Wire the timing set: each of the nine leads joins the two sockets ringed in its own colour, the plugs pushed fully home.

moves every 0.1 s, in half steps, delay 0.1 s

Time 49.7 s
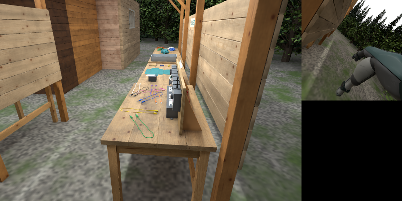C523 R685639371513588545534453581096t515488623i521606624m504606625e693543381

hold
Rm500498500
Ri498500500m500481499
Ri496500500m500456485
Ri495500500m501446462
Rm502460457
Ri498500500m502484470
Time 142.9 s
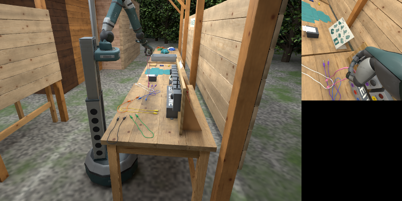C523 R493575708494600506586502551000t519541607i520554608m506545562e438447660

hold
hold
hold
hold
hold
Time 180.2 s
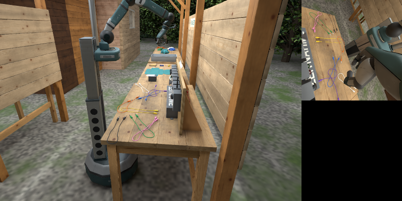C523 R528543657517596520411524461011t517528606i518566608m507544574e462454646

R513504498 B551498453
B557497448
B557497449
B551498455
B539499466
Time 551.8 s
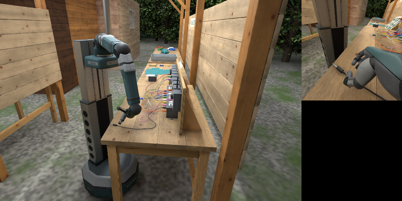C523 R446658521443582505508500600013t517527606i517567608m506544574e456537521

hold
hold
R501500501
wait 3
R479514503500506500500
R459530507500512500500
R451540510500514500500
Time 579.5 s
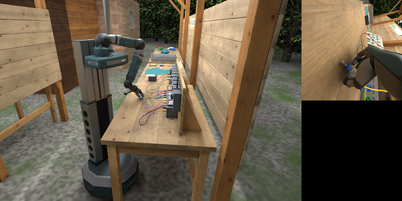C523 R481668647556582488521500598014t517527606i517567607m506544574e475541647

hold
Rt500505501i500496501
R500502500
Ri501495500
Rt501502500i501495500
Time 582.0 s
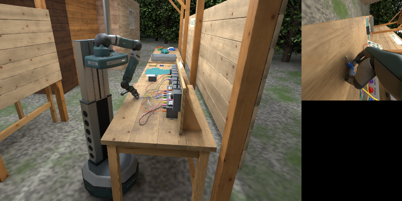C523 R470668653557582495508500600003t518534606i518559607m507544563e467543655

hold
hold
R500506497502514515500t499503499m500501500
R501508499503530532500
R503508497508542542500
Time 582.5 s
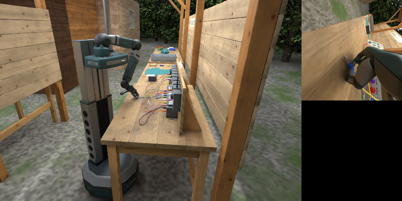C523 R469669653543590491521500598003t517534605i518559607m507545563e467540655

R501506496511546542500t500502500i501496499
R501506496515550540500
R502506494516554539500
R504506496519556536500
R504506496523556531500m500500501
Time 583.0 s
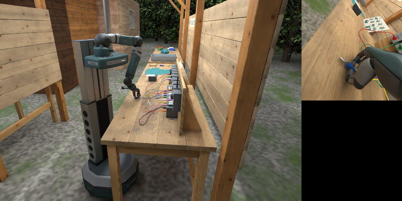C523 R468669653507600495562500578003t517534606i519558606m507545563e471534653

R502506494526556528500
R501506496530558527500
R501504496533556524500
R500504494535554521500i500497499
R498506496539554519500
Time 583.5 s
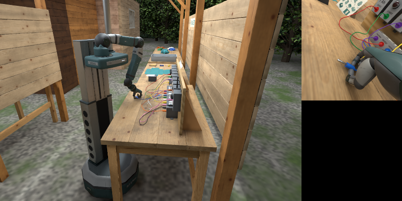C523 R467669653491598520590499544002t516534605i519558607m506545564e473538650

R498506496542552516500
R500506497542544510500
R500506497536534508500
R500506497523520504500
hold
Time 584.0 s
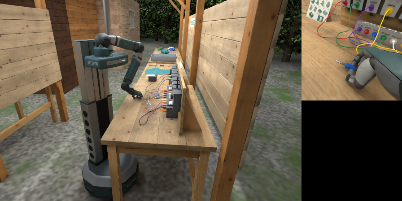C523 R467669654494586551599500512002t516535605i518559607m506545564e473548648

R500506500503502500500
hold
hold
R503486500488502513500t502501501i501495498m500499501
R503466500476502527500t502505499i502491496
R504452501472500531500t502509496i502489494
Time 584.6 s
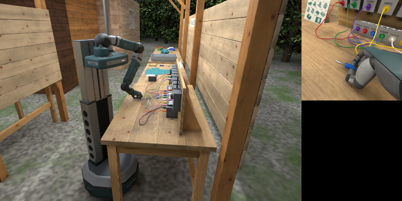C523 R467666654487588546599509510002t518534606i519558607m507544564e474539649

R504448501472500531500i501491495m500501499
R514438499475504528500t501510495i501491495
R525424498477506525500
R541412496484510518500m500500499
R553406494491512510500
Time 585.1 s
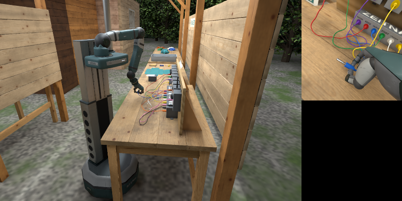C523 R470652653468590530595532504002t518534606i519557607m507545564e475507645

R558406482496516504500t501508496i501493496
R558406471500518500500t501509496i502492496
R554410460501522499500t501508496
R554416451503530500500t501509495
R558432447509548505500t501510496i501491495
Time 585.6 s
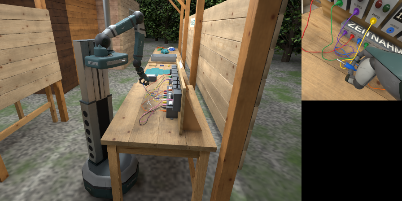C523 R484628647471590534593535488002t517534606i520557607m507545563e472482628

R558452447513566512500t502511495i501489494
R556474448517578517500
R552490453517582520500
R547500456517582520500
R543506458517582520500
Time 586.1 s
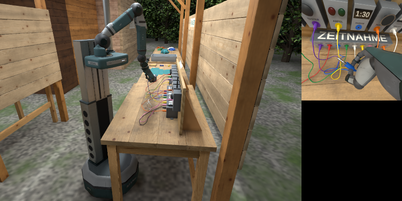C523 R499619636489581558564550442002t518534606i519557607m507545563e473476616

R541510459514582520500
R542512462514582520500
R545512465512582519500
R548514467511578518500
R555518474508558512500
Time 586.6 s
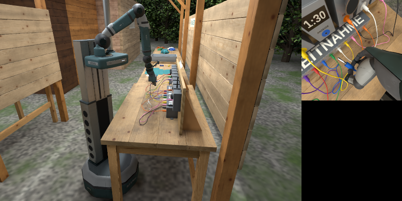C523 R511621627522574564502565424002t518534606i519557607m507545563e477479611

R558522480503538508500
R557522487
R549520490500506500500
R529514494
Rt501508497i501493497
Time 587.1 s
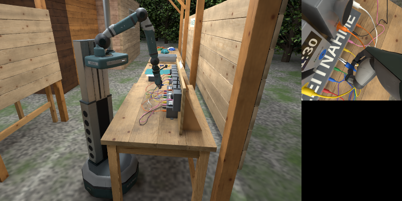C523 R525627623533574559481566428002t518534606i519557607m507545563e482486609

Rt500505498i500496498
Ri500495498
hold
hold
hold
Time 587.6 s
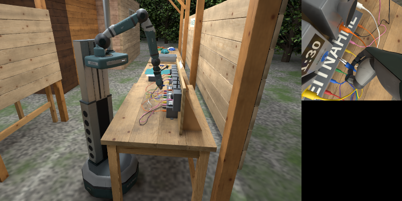C523 R525627623533574559481566428002t518534606i518558608m507545563e482486609

R513502501496490504500
R528506501495478509500
R537510501494472510500
R534510501495476512500
R524506500496484507500
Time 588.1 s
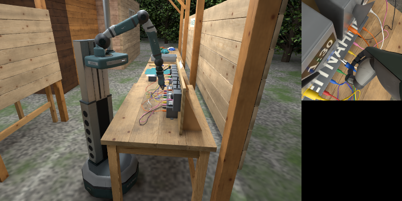C523 R530629624520577560488563423002t518534606i518558608m507545563e485490608

R517500499499494501500
R510494498
R504490498
R503490497
R501490496
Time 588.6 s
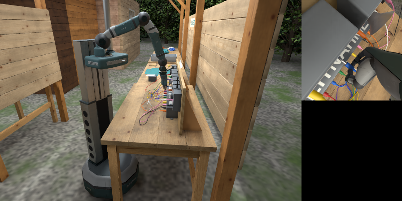C523 R533628623516578560490562422002t518534606i518558608m507545563e485490607

R503498497
R504504498
R506506500
R507502501
R506500500
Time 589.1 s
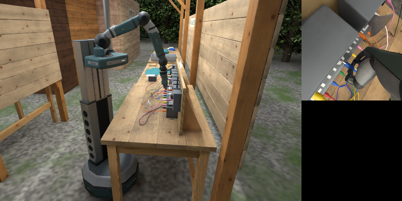C523 R535628623516578560490562422002t518534606i518558608m507545563e485491607

hold
hold
hold
R500498500502506491500t501508497i502491495m500500501
R500496500507516474500t501511495i503488493
